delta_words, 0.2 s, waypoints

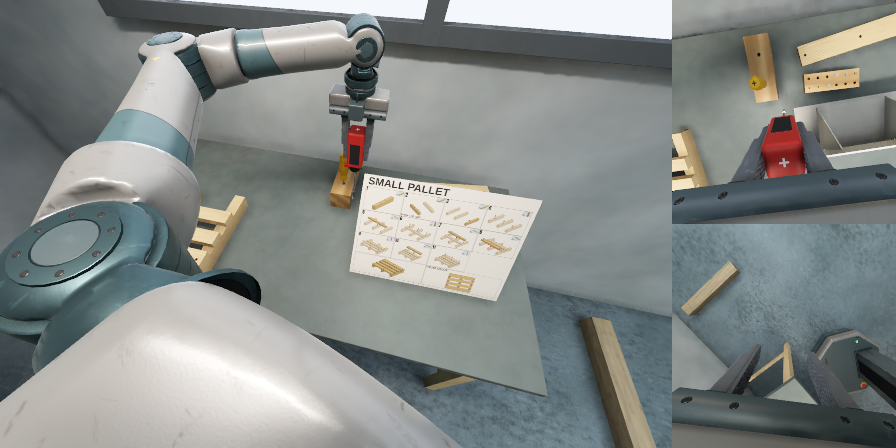R 654 449 -108, 0 100 0, -88 0 -48, 76. L 52 451 561, 1 100 1, 97 0 -24, 42. Base. Head 37 54. Camera 727, 0 81 59, 100 0 0

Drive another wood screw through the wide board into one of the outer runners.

R right 1 down 1 ccw 1 L left 75 up 1 near 12 tipaway 0 close 10 B500500500 E498500
